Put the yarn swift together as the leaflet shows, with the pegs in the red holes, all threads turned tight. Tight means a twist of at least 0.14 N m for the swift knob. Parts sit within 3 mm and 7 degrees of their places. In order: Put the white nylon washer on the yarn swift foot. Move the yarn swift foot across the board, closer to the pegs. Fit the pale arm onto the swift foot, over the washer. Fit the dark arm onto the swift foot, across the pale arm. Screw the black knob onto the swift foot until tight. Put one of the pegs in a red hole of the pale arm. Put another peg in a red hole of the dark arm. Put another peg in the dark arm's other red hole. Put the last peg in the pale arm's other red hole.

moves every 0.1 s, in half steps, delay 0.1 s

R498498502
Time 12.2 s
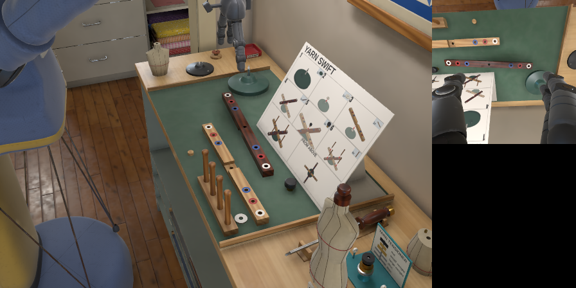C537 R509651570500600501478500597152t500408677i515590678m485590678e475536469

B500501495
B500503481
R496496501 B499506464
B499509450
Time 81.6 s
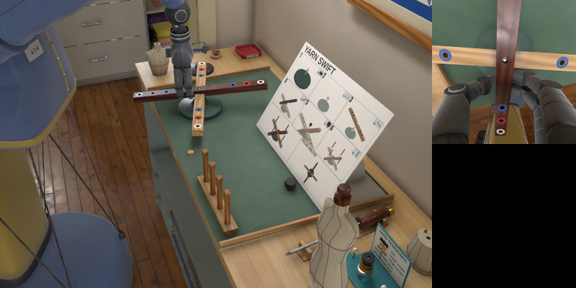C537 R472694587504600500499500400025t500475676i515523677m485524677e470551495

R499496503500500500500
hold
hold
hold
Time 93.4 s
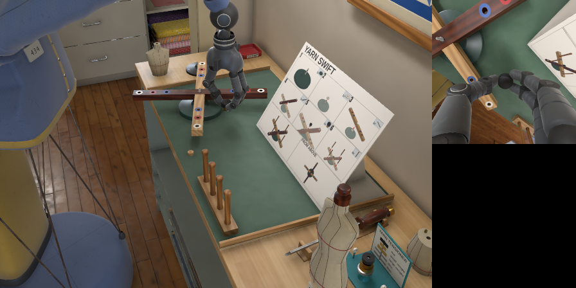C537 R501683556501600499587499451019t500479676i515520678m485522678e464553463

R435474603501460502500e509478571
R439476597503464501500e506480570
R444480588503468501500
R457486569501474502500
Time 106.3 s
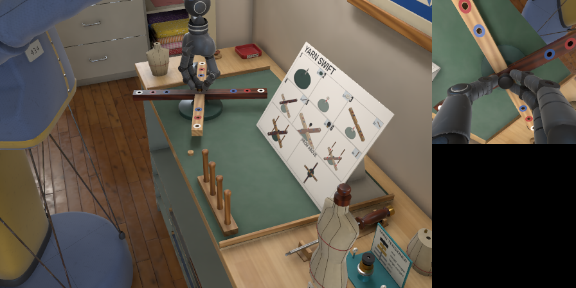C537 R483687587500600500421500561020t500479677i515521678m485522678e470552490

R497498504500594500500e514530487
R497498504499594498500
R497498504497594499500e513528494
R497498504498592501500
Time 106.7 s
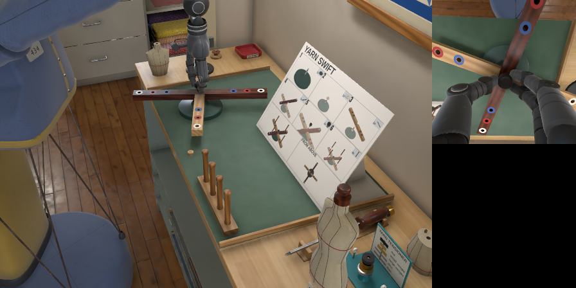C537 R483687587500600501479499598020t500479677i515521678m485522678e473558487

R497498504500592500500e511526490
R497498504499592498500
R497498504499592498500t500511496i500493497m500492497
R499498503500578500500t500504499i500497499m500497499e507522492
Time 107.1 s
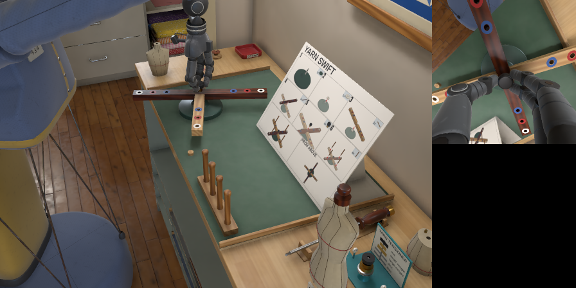C537 R482687587500600500547500588020t500479677i515520678m485522678e475563486

R499498503500560500500t500499500i500501500m500501500
R499498503498536501500t500498500i500502500m500502500
Rt500497500i500503500m500503500
R498498501500502500500t500497500i500504500m500504500
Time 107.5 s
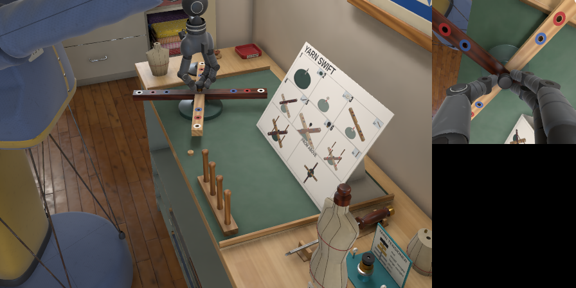C537 R482687587500600500581500559022t500477677i515521678m485523678e476567485

Rt500493499i500507500m500505500
Rm500504500
R497498504499484498500t500496500i500504500
R499500503500462500500t500499500
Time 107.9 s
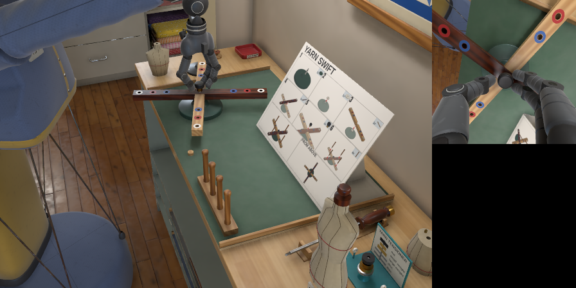C537 R482687587500600500582500557035t500470676i515528678m485528678e476567485

R499498503500440500500e495486503
R500498500500420500500
R500498500500410500500e491476504
R501498502500406500500
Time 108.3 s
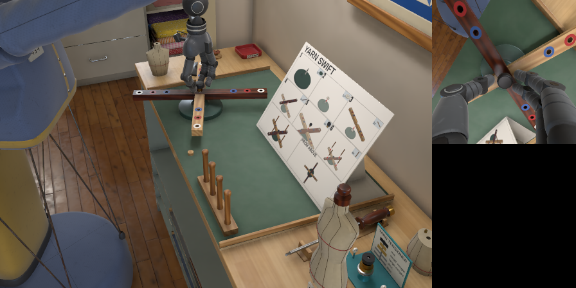C537 R483687587500600500551500586037t500469676i515529678m485529678e475564486

R501496502500406500500e490476507
R501498502500406500500
R501498502500406500500e490478507
R499498503500408500500
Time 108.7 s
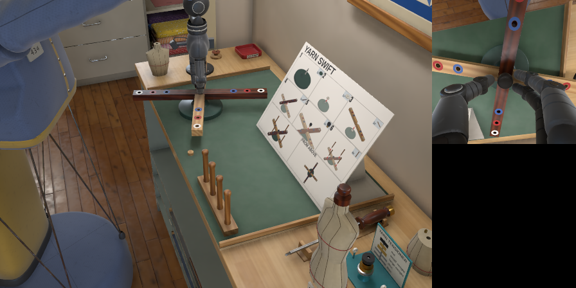C537 R483687587500600500482500598037t500469676i515529678m485529678e473558488

R501498502500408500500e489476510
R502498504500406500500
R500498504500408500500e489474514
R498498505500408500500
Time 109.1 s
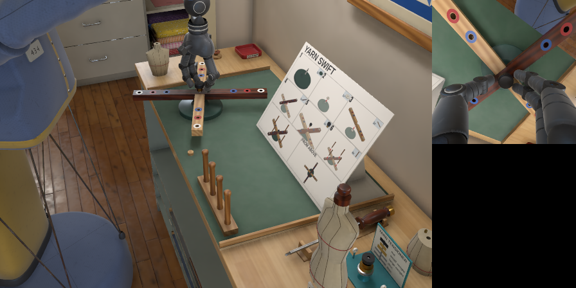C537 R484687587500600500422500562037t500469676i515529678m485529678e470552490

R499496503500406500500e487474515
R499498503501408502500
R500498504501406502500e486474518
R498498505502406499500
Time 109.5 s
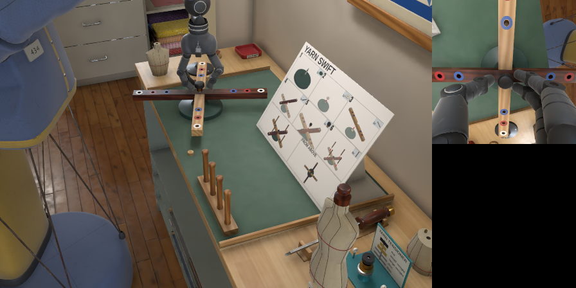C537 R484687587499600500400499497037t500469676i515529678m485529678e467546494

R495498504502408499500e484474518
R495498504500406500500
R497498504500408500500
R497498504500406500500e482474524
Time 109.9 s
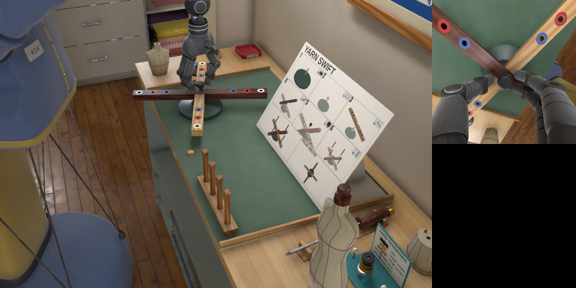C537 R483688588499600500421499439037t500469676i515529678m485529678e463540499

R496498502500408500500
R497496504500406500500e481474522
R496498502500406500500
R496498502502408499500t500501500i500498500m500498500e481474525
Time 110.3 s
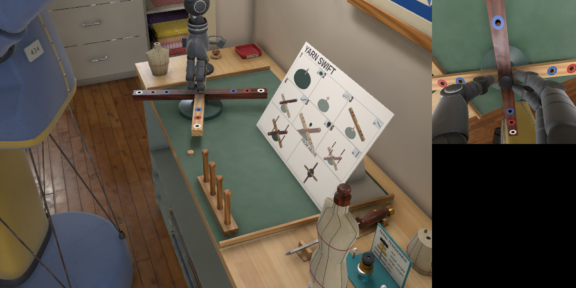C537 R483687588500600499480499402037t500469676i515529678m485529678e459534505

R496498502501406502500t500505500i500495500m500495500
R496496502501408502500
R496500500500420500500t500505500i500495500m500495500
R496498500500438500500t500505500i500495500m500495500e484484518
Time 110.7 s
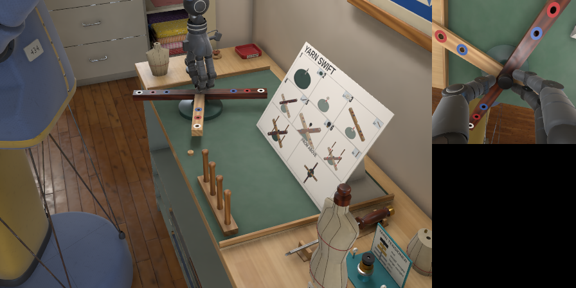C537 R483687588500600499549500413032t500472676i515526678m485526678e455528510

R496498502500462500500t500504500i500495500m500495500
Rt500504500i500495500m500501500
Rt500502499i500498499m500498499
Rt500506498i500495498m500494498
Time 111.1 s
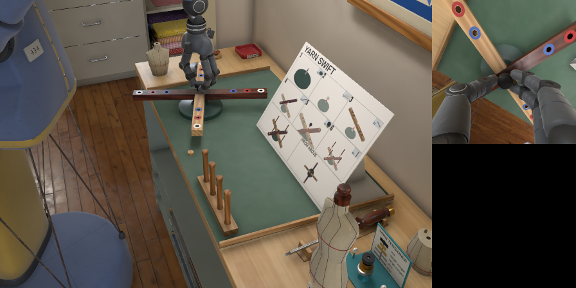C537 R482687588500600499579499439023t500477677i515522679m485522679e452525513

Rt500508497i500494497m500492497
R499498503500516500500t500507498i500494498m500493498
R499498503500536500500t500507497i500494498m500493498
R500498504500560500500
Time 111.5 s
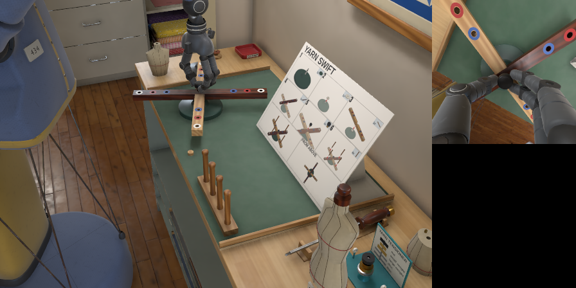C537 R483688588500600499576500435021t500478676i515521678m485522678e452526512

R500498504500582500500t500508497e521524479
R502496504499590498500t500508497i500493498m500491497
R500496504499592498500t500510497i500492498
R501498502500594500500i500491497m500490497
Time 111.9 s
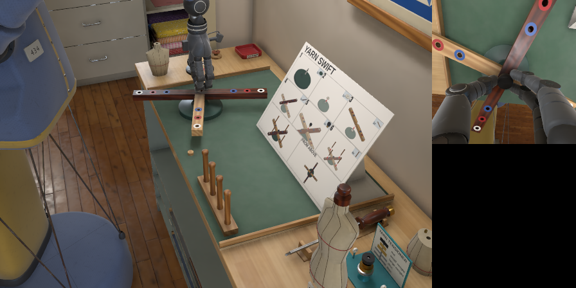C537 R483688588500600500530500405021t500478676i515521678m485522678e456530508

R501498502500596500500e523530474
R501498502499596498500
R501498502499594498500t500510496
R501498502500594500500e522532476
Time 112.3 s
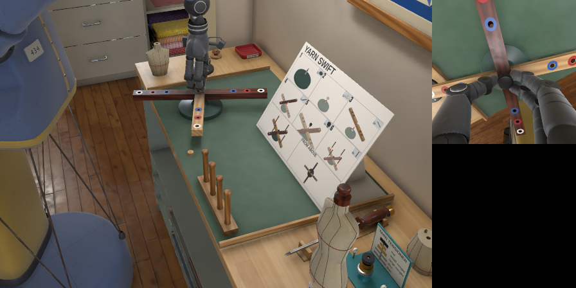C537 R483688588500600500460500408020t500478676i515521678m485521678e461536502

R501498502500594500500
R501498502498592501500
R501496502498592501500e518532481
R498498501499594498500
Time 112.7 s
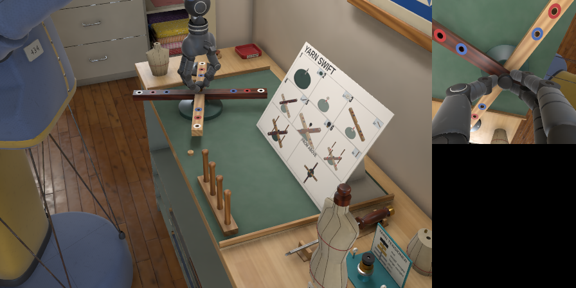C537 R484688588500600500414500449020t500478676i515521678m485521678e466543496

R498498501499592498500e517530479
R498496501500594500500
R498498501500594500500e516530482
R498498501499592498500
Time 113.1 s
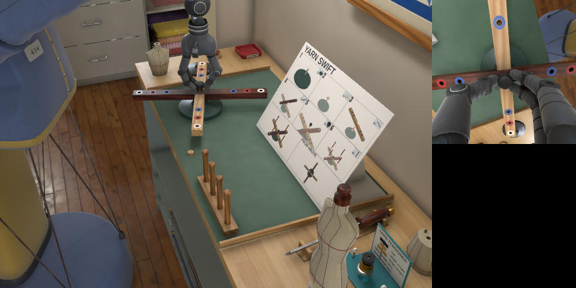C537 R484688587500600501402499518020t500478676i515521678m485521678e469549492

R498496501497594499500
R498498501498594501500e514528487
R498498501500594500500
R496496502499594498500e512528488
